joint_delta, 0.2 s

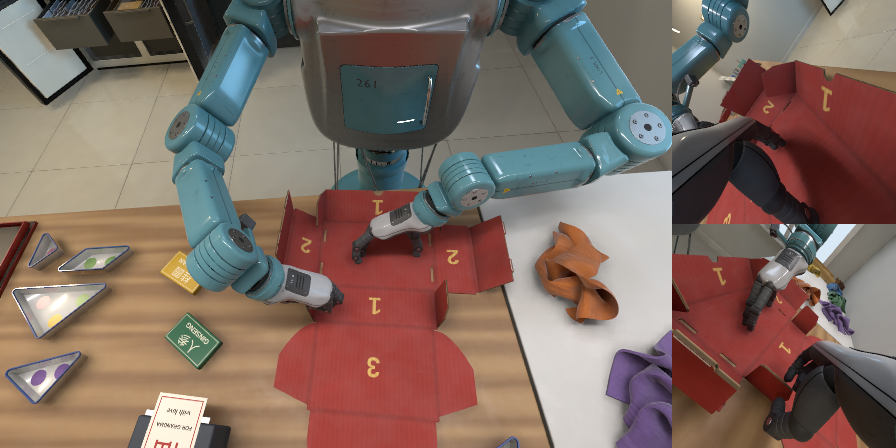R joints 82 22 -57 63 87 -83 -57, 610 -119 42, 0 -10 -99, 0 99 -10, 16, tips 17 25 106, 17 68 108, 6 44 74. L joints 80 34 -79 110 67 -54 -13, 488 18 16, 19 0 -98, -10 99 -2, 96, tips 17 9 122, 21 -99 126, 4 -106 126. Torso joints 186. Base. Camera 808 -10 633, -52 -11 -84, -10 99 -7

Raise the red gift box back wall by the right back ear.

R501498500496500499498493t500505500i500495500m500500500 L495494487490495492496485t503499500i503508501m500499500 B500500500
